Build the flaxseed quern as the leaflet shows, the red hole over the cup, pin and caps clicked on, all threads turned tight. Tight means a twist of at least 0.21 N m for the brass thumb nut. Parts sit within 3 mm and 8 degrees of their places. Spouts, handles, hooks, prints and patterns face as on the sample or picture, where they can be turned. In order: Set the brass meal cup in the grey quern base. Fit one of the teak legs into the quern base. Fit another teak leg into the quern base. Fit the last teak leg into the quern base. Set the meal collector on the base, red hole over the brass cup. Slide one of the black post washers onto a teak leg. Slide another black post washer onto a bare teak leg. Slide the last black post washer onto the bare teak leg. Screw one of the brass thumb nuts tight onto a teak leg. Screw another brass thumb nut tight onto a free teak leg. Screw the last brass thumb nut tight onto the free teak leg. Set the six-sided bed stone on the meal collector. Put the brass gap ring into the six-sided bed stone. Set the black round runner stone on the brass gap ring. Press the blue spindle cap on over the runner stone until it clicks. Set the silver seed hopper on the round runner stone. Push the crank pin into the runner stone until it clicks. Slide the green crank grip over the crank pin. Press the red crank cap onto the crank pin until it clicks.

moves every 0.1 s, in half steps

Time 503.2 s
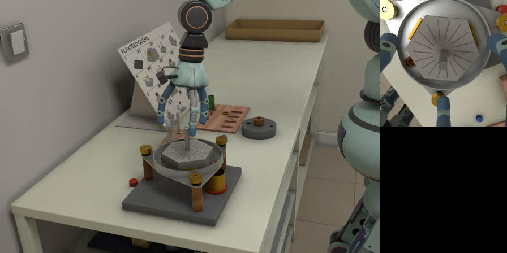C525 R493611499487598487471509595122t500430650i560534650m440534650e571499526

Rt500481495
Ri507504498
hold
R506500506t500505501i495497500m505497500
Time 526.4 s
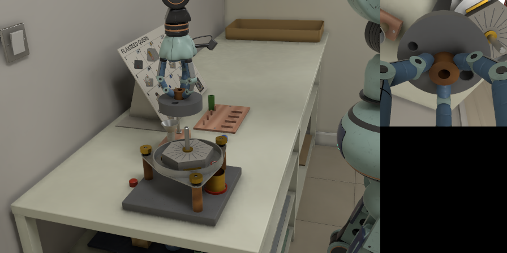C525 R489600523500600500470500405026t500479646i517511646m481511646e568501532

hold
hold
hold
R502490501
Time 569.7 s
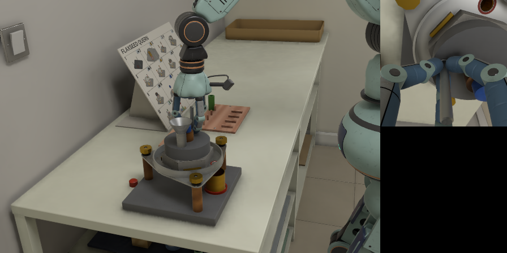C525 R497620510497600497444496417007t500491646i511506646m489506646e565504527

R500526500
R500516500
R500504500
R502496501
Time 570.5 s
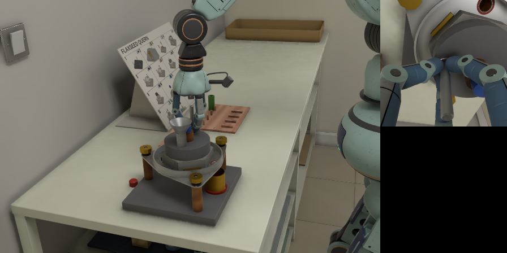C525 R497618510499600498444497417006t500490646i510506647m490506647e566503527

Rt500504498
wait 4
R502494501
R502492501
hold
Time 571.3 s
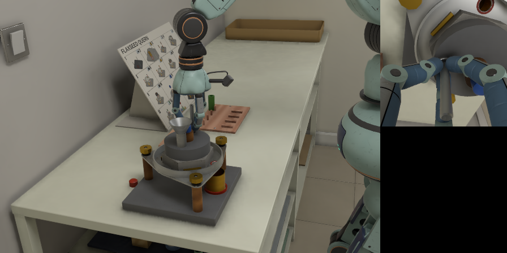C525 R497618510498600498444497417006t500490646i510506647m490506647e567503527

hold
hold
R502486501t500505498i493496496m507495496
R502476501m508494495
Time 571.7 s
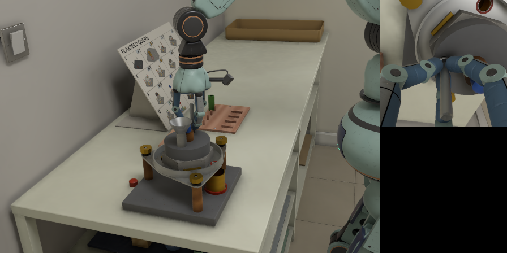C525 R497616510498600497444497417006t500490646i510505646m490506647e567502527

R502482501t500506497i492495495
R500498500m509495495
R498510499
R500514500
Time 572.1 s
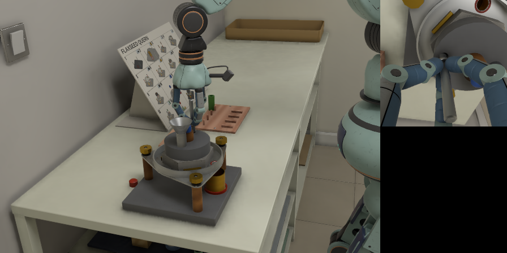C525 R497615510499600498444497417006t500491646i510505646m490505647e568502528

R500514500t500504498i495497497m506496496
R502514501m507496496
R502510501i494496497m507495496
Ri493496497m508495496
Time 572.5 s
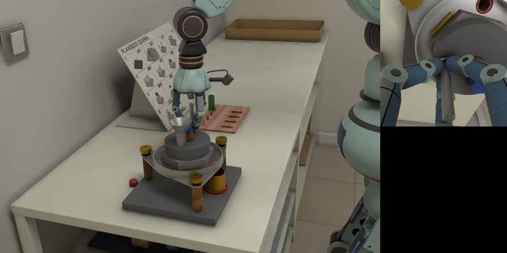C525 R497617510498600497444497417006t500491646i510506646m490506647e567502527

Rt500505497i492495496m508494495
Rm509494495
R500504500
R500510500
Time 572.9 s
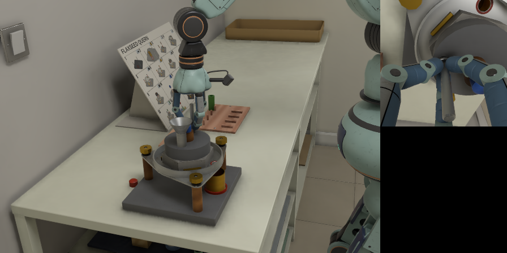C525 R497617510498600497444497417006t500491646i510506646m490506647e567503527

R499516502
R499524502
R499530502
R501530503t500505498i493497497m508496496
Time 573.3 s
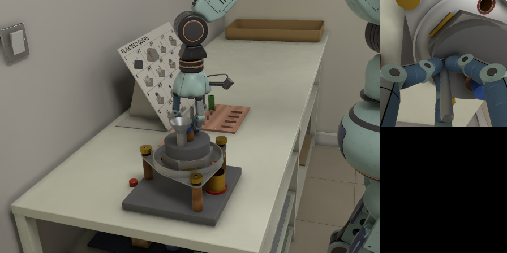C525 R497620510498600497444496417006t500490646i511504646m490505646e565504527

R501536503
hold
hold
R500526500i493497498m507496497
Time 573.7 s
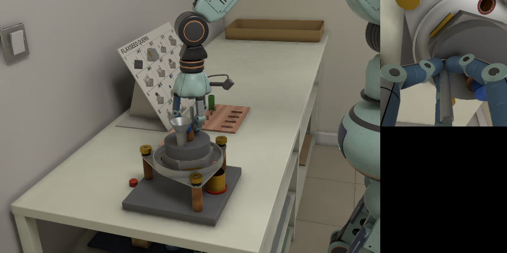C525 R497620510497600497444496417007t500490646i511505645m489506646e565504527

R500516500t500503499i495498499m506497498
R500506500i496498500m505498499
R500496500t500502500i497499500m504498499
R499494502t500502500
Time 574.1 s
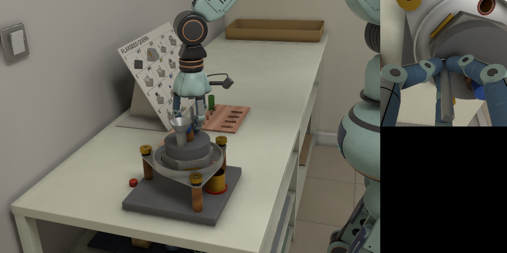C525 R497619510499600497444497417007t500490646i511506646m489506647e566504527

R499494502i498499499m503498498
R500494500t500501499
Rm502498499
R500496500
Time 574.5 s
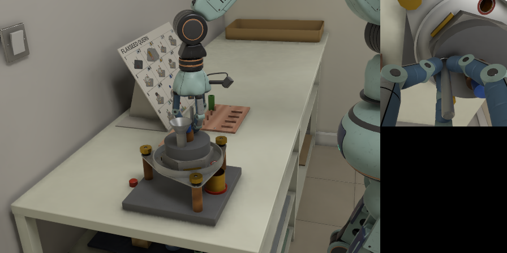C525 R497619510499600498444497417007t500490646i511506647m489506647e566503527

Ri498499499
Rt500501500m502499499
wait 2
Rt500500499i499500500m501500500
R500500500t500499500i501501500m499501500
Rt500497500i503502500m497502500
Rt500495500i505503500m495503500
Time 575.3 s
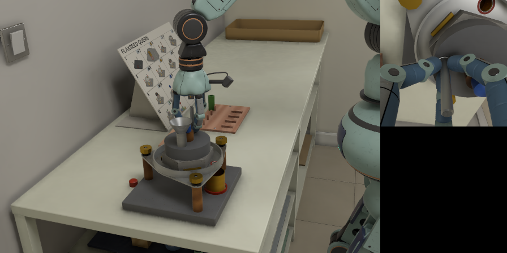C525 R497619510498600498444497417011t500488647i513507647m488507647e566503527

Rt500493500i505503500m495503500
Ri503502500
Rm498501499
hold
Rt500499500
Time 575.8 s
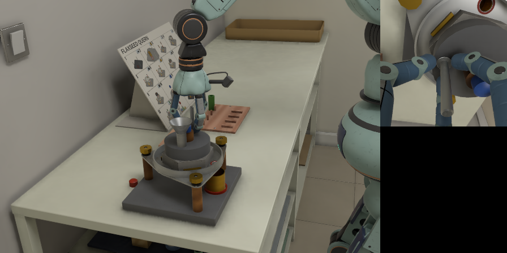C525 R497619510499600498444497417021t500482647i516509647m484509647e566503527

R500496500
R500468500
R500436500
R503420499
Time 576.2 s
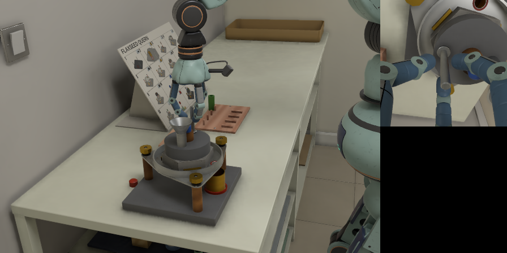C525 R497609510498600498444497417022t500481647i516509647m483510646e569500528

R502424505t500494500i505503500m495503500
R496436539t500492500i507504500m493504500
R495452575
R499476600
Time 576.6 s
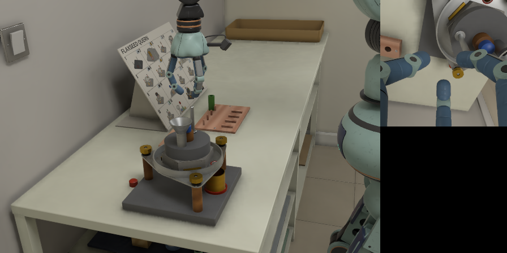C525 R496597521498600497444497417036t500474647i522513647m477513646e575495532

R506498609
R508512608
R510518609503500499500
R512524605
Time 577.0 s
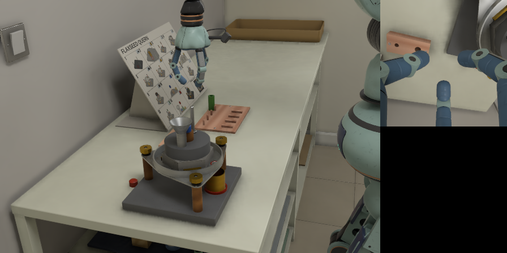C525 R498599545499600498444497417038t500473647i523513647m476514646e576495541

R514528606
R515530605
R515534605503502499500
R515536605
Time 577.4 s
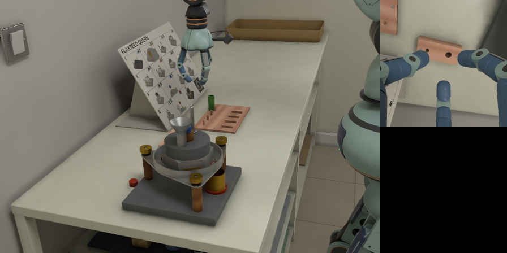C525 R502606569499600498444498417038t500473647i523513647m476514646e575497551

R514536602
R515538600
R516540603503500499500
R516540603
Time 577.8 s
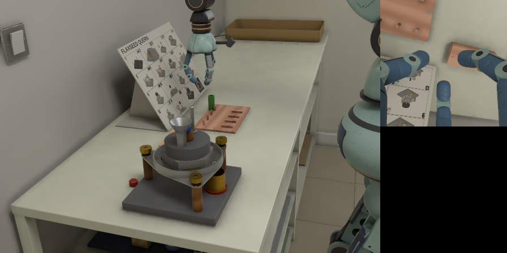C525 R505615591500600499444499417038t500473647i523513647m476514646e572502561

R515542600
R516546598
R516548598
R514548597
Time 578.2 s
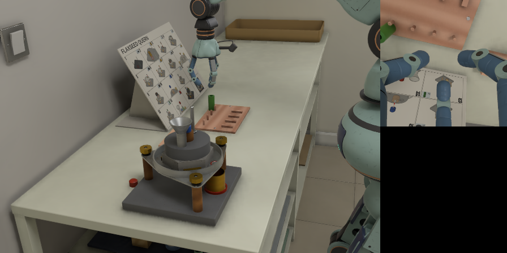C525 R508625613500600499444499417038t500473647i523513647m476514646e569510573

R514552597503502499500
R515554596
R514554590
R511550575
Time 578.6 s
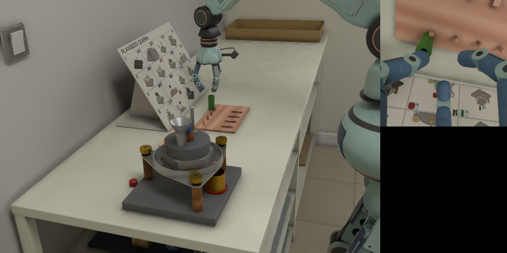C525 R511635631500600499443499418038t500473647i523513647m476514646e567523586

R507538552
R503520527
hold
hold
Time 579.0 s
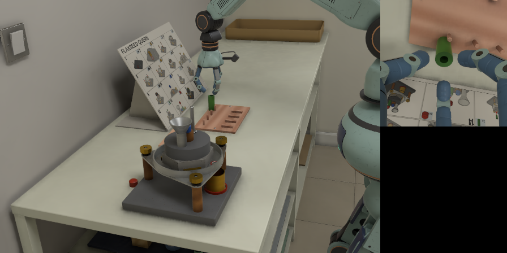C525 R512641639500600499443500418038t500473647i523513647m476514646e566529591

hold
hold
hold
R500502500
R498504499
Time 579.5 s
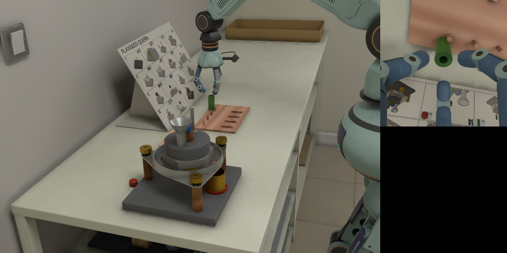C525 R512641638500600500443500418038t500473647i523513647m476514646e566529591

hold
hold
hold
R502524501
R502546501
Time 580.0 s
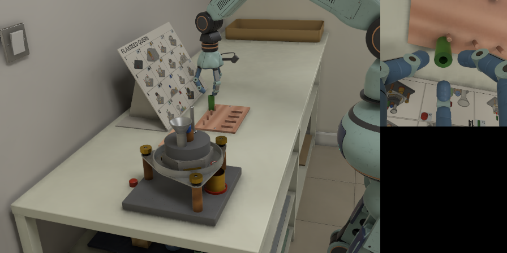C525 R512641638500600500443500418038t500473647i523513647m476514646e566530591

R500542500
R500522500
R500508500
hold
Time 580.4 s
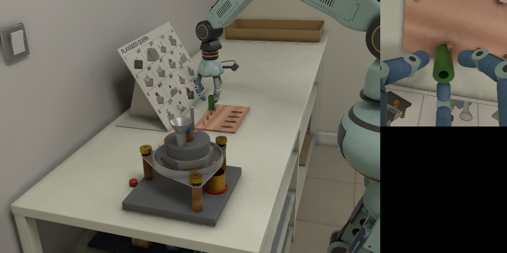C525 R512649638500600500443500418038t500473647i523513647m476514646e565534592

hold
Rt500506500i495497500m505497500
Rt500512500i490494500m510494500
Rm510494500
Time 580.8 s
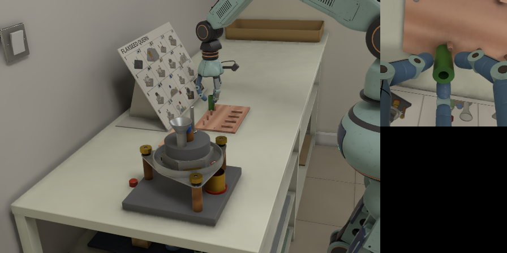C525 R512649638500600500443500418024t500481647i518510647m482510647e565534592

Rt500503499i495497498m504498499
Rt500501500i498499500m501500500
Rt500504498i495497497m505497497
Rt500508497i490495496m509495496
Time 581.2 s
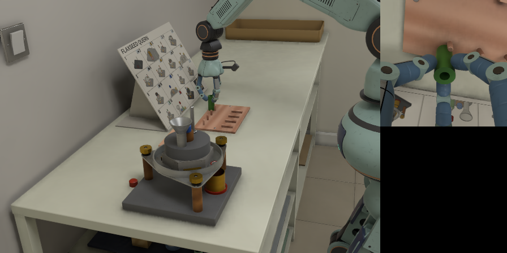C525 R512649638500600500443500418020t500483647i516509647m484509647e565534592

Rt500509496i488493494m512493494
hold
hold
hold
Ri489495495
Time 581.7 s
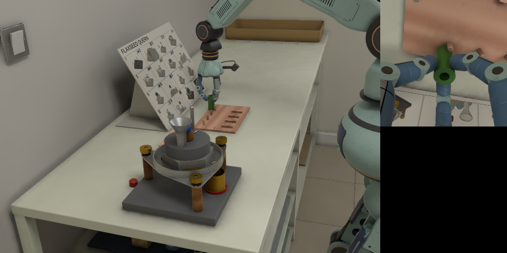C525 R512649638500600500443500418018t500484646i515508646m484509646e565534592

hold
hold
R500498500
R500484500
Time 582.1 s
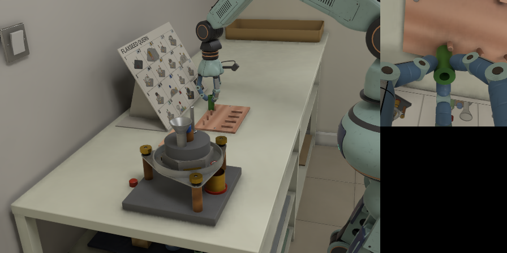C525 R512649638500600500443500418018t500484646i515508646m484509646e565534592

R500472500
R500470500
R501476498
R500486500
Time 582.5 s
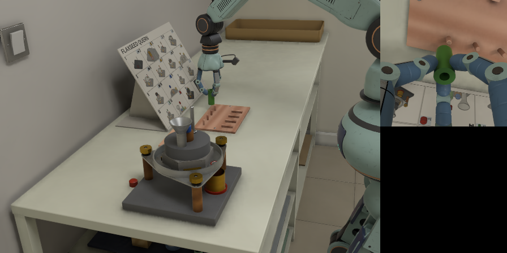C525 R512643638500600500443500418018t500484646i515508646m484509646e566530591

R500494500
hold
hold
R493480459
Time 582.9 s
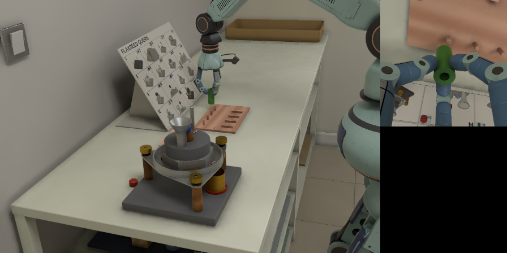C525 R512642637500600500443500418018t500484646i515508646m484509646e566530591

R489462418
R488452399
R487454401
R486454403
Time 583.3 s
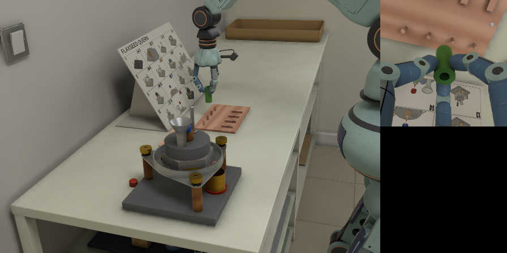C525 R509633619500600500443500418018t500484646i515508646m484509646e566517579

R486454403
R486454403
R484456402498498499500
R486456403
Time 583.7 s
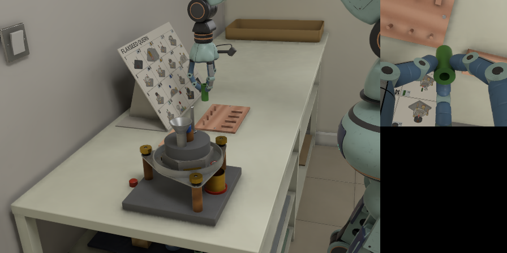C525 R506622594500600500444500417018t500484646i515508646m484509646e569507566

R485456404
R485456404
R484456402
R485456400i488495495m511495495
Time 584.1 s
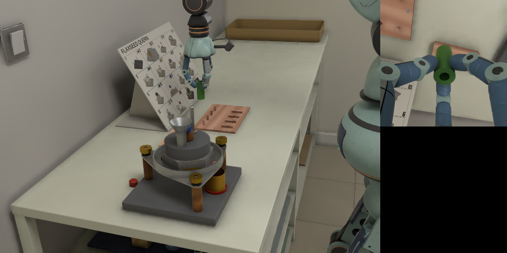C525 R503613576500600500444500417018t500484646i515508646m484509646e572500555

R487456401
R486456403
R484458402
R483460403
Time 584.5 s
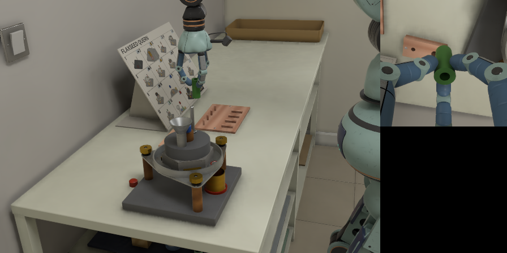C525 R499603551500600500444500417018t500484646i515508647m484509646e574496545

R485460404
R487458401497498501500
R486460398
R486464398
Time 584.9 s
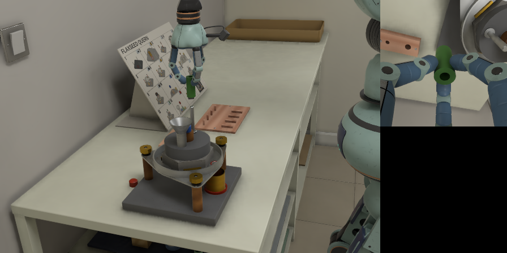C525 R496594529500600500444500417018t500484646i515508647m484509646e576495537

R486468403
R490480419
R495494440
R497500469
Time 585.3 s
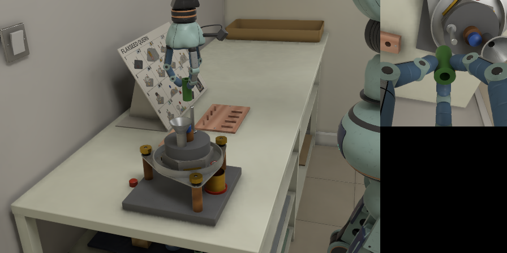C525 R495590513500600500444500417018t500484646i515508647m484509646e575496530

R500500491
hold
hold
R512506491497500501500
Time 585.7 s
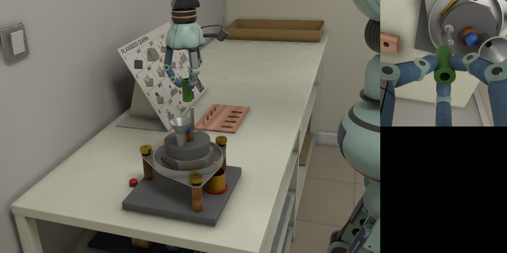C525 R495591513500600499444499417018t500484646i515508647m484509646e575496530

R521510482i488495494
R515510485498500499500
R503512495
R496514500
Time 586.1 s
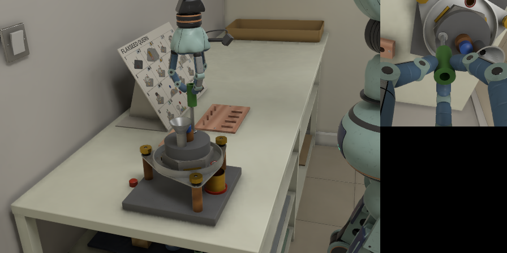C525 R498593510500600498444498417018t500484646i514508647m484509646e576495529

R495514502
R499512502
R502510501
hold
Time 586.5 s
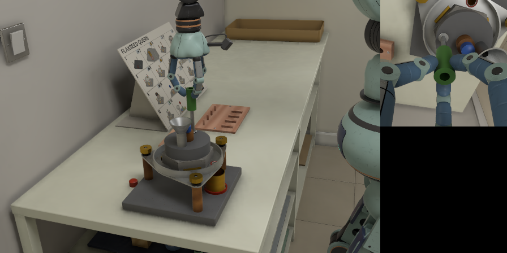C525 R497596510500600498444498417018t500484646i514508647m484509646e575496529

R500502500
hold
hold
R500530500
R500558500
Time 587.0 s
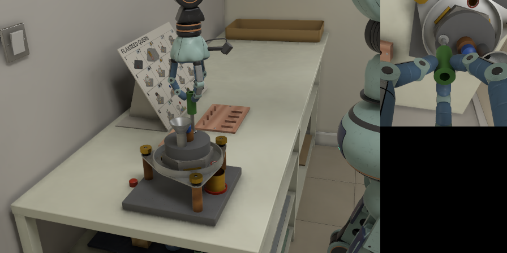C525 R497600510500600498444498417018t500484646i514508647m484509646e574496529

R498564499
R500552500
R502534501
R500518500t500506498i489496495m510496496
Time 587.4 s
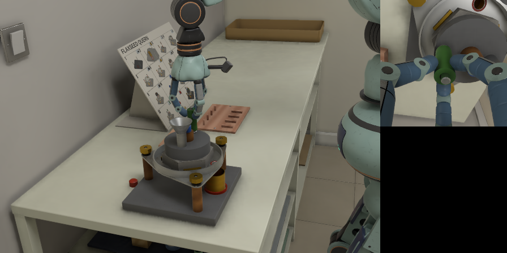C525 R497610510500600498444498417018t500484646i514508647m484509646e569500528

hold
hold
Rm510495495
Rt500504498i491497495m509496496
Rt500503498i493497496m507497497
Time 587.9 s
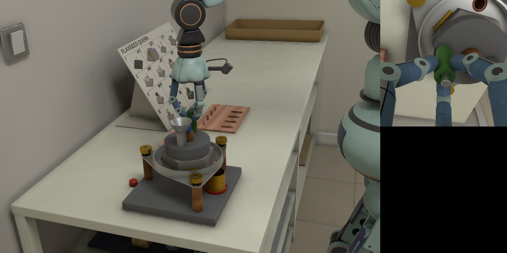C525 R497610510500600498444498417018t500484646i514509647m484509647e569500528

Rt500501499i498499499m502499499
Rt500499500i501500500m499501500
Rt500497500i502502500m497502500
Rt500495500i504503500m496503500
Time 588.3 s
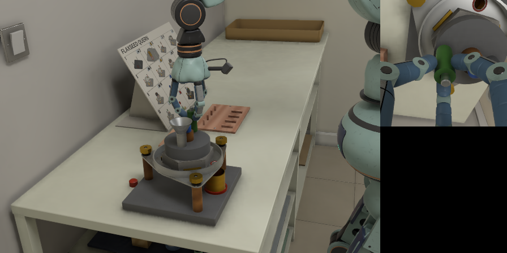C525 R497610510500600498444498417022t500482646i516509647m483510647e569500528

Rt500491500i508505500m493504500
Rt500493500i506503500m496502500
hold
Ri501500500
